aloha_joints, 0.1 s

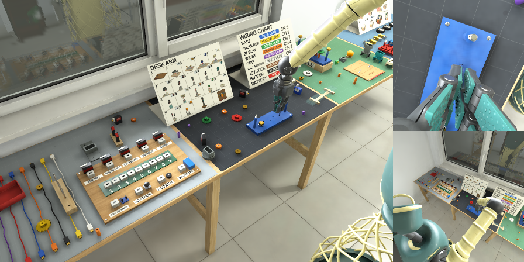R joints 113 -2 28 90 -46 -36 -49, 754 46 70, 0 0 -100, -97 -24 0, 5. Torso joints 703. Base. Camera -223 904 1017, 69 -30 -66, -40 -92 0
[1.980, -0.042, 0.495, 1.565, -0.811, -0.622, -0.858, 0.04, 0.703, 0.000, 0.000, 0.000]

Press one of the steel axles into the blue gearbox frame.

[1.977, -0.045, 0.492, 1.565, -0.813, -0.618, -0.856, 0.00, 0.703, 0.000, 0.000, 0.000]
